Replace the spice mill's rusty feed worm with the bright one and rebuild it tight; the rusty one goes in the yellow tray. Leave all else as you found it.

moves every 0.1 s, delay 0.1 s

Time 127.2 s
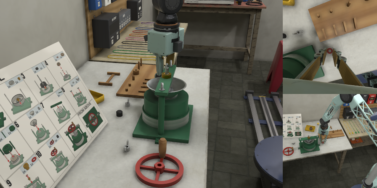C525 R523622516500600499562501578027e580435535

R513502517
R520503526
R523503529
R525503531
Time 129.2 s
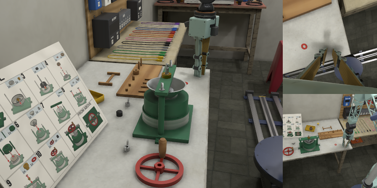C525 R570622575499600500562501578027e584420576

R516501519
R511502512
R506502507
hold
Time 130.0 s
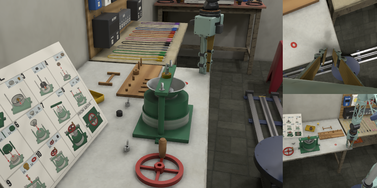C525 R575622581500600500562500578027e584420581

R490487487
R482493479
R474497470500501499500
R469498464
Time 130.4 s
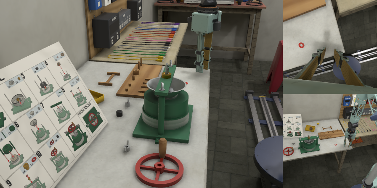C525 R570618575500600500562500578040e587416577

R465500459
R464500458499501501500
R467501461
R472503466
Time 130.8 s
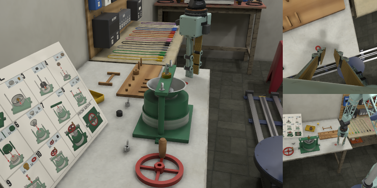C525 R555617559501600501564499577040e586419564

R480507475
R489511487
R496511496
R499508499
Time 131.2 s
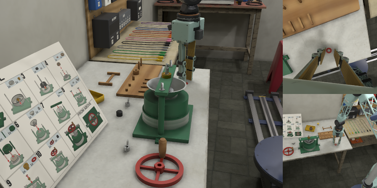C525 R548621550501600500564499577040e583424556

R500504499
R500502500
R502501503
R505501507
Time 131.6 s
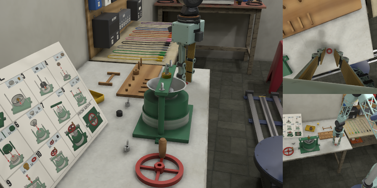C525 R548622550500600500564500577040e582425556

R509501511
R511501513
R511501513
R511501513
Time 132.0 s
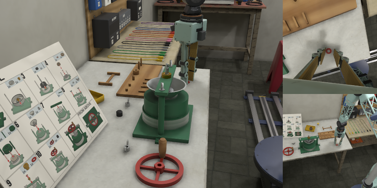C525 R552622555500600499564501577040e583424560

R511501513
R511501513
R511501513
R510501513
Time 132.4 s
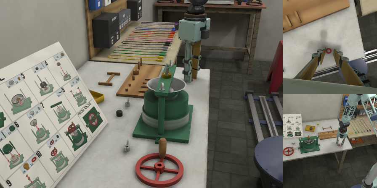C525 R556622560500600499564501577040e583423563

R510501513
R511501513
R511501513
R510501512
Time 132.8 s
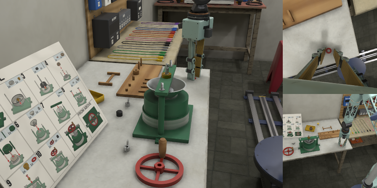C525 R560622565500600499564501577040e583422567

R508502509
R505501506
R503501504
hold
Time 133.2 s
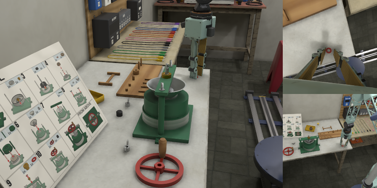C525 R563622568500600499564501577040e583421570

hold
hold
R504501505
R508501509
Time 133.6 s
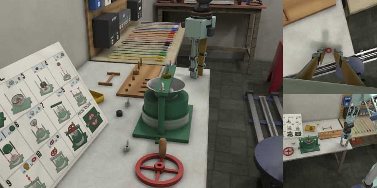C525 R564622569500600500564500577040e583421570

R511501513500501500500
R511501513
R511502513
R512502513
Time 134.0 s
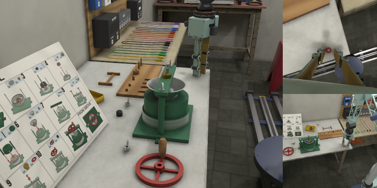C525 R568622574499600500564501576040e584420574

R512502513
R512501514500501499500
R512501514
R513502513
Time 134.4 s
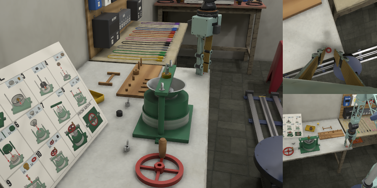C525 R572622579500600500565500576040e584420578

R512502512
R512502513
R512502513
R511502512
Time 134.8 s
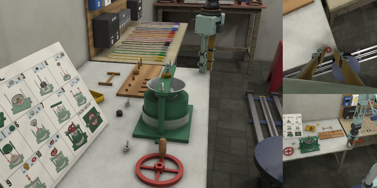C525 R578622585500600500565500576040e585420585

R508501509500501499500
R505501506
R502501502
hold
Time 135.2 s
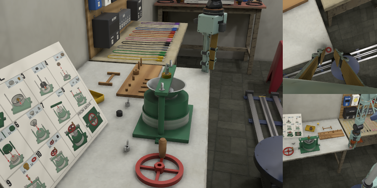C525 R580622588500600500566500575040e585420588

hold
R500501500500503500500
R500501500500507500500
R500501500500511499500
